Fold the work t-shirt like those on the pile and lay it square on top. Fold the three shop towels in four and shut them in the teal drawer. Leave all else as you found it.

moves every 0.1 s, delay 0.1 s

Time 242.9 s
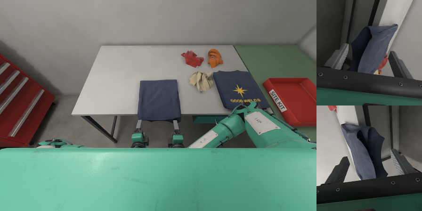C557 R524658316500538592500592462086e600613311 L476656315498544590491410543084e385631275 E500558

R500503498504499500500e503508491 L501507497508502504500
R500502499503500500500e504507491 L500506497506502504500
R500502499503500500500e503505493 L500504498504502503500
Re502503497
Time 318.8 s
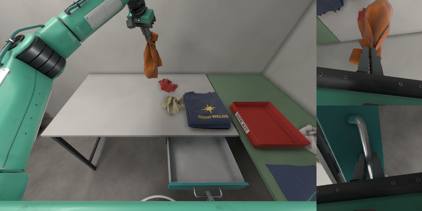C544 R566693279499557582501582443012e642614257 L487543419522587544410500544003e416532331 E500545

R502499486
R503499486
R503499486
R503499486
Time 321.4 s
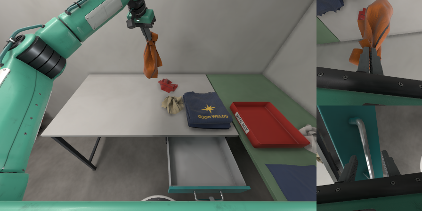C544 R567689269500558582501582442050e643614252 L487543419522587545410500544003e416532331 E500545

R495479496502500500494e501498500 L496499495
R491475501503500500500e502498498 L496499494
R487471504503500500500e502499491 L496499493
R481472512502500500500e498503496 L496498490499500500500
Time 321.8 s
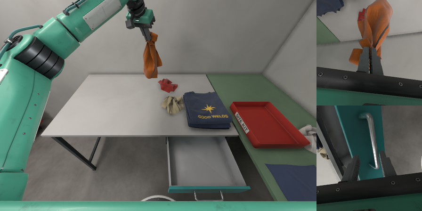C544 R565680265500556583501583444041e644613250 L486543418522587545410500544003e415532331 E500545

R475475522502500500496 L496498489
R473480534 L495499489
R474484541 L495500489
R474484543499500501500e487510526 L495499489499500501500
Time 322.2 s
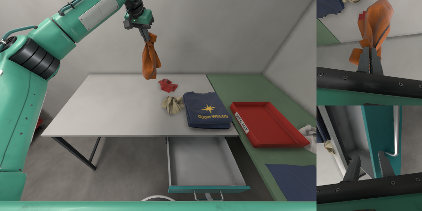C544 R556670275500554584501584446037e642616252 L485543414522587544410500543003e411533331 E500545

R474483543498501502504e485509529 L496498488
R476482542498502503500e485507529 L496498488
R477481542498502504503e485506529 L495498488
R478480541497502504500e485504529 L495499488499500500500
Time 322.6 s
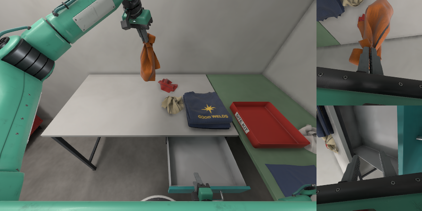C544 R545663294500556583497583444041e635620262 L483543409521588543410500543003e408533329 E500545

R479479541495502505500e486501529 L495499488
R483481535493501509500e494492525 L495498488
R485482530491500513504 L496499488499500500500
R487482525490500515500 L497498488
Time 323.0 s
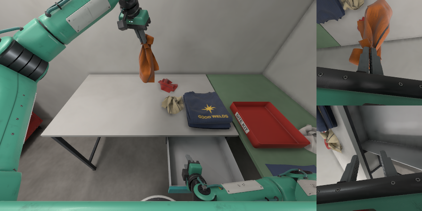C544 R537655311497562578489578438044e630620274 L481543405521588543410500543003e404533328 E500545

R489484522489499515500 L496498488
R490484520489499516500 L495498488
R490484519489499516505 L496499488499500501500
R490484517489499516500 L496499488
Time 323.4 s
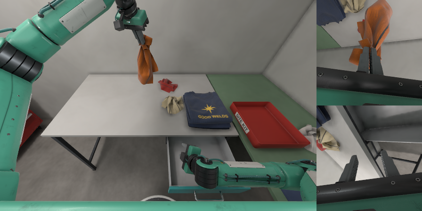C544 R532648322481571567473562427048e634612279 L480542400520588542410500543003e401533327 E500545

R491484517489499515500 L496499488
R491482517489499516500 L496499488
R490481516489499516504 L496499488
R490481516489499516500 L496499488499500500500
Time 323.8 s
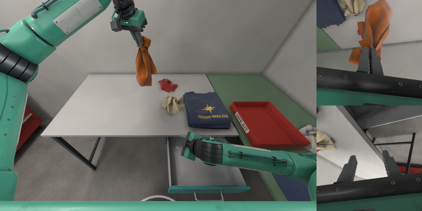C544 R528641329464575555462541418053e638604282 L478542396520589541410500543003e398533325 E500545

R490480517488499516500 L495499489
R490478519489500515500 L495499489
R488476520489500515504 L496498488e493497496
R486473522491500515500 L496498488499501501500
